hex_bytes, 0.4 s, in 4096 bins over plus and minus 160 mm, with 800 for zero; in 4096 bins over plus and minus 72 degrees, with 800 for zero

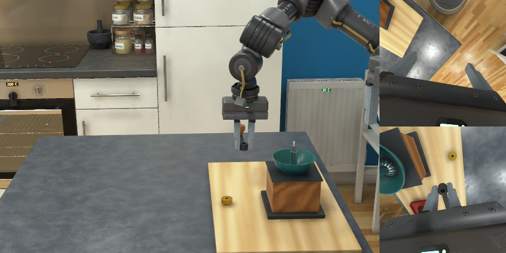R 128 556 1410, -1 100 0, -100 -1 -1, 21. L 358 364 993, 0 100 0, 43 0 -90, 110. Camera 1623, -1 34 94, 100 2 0

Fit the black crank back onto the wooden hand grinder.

A11437551800800800FFF800800800800800800000
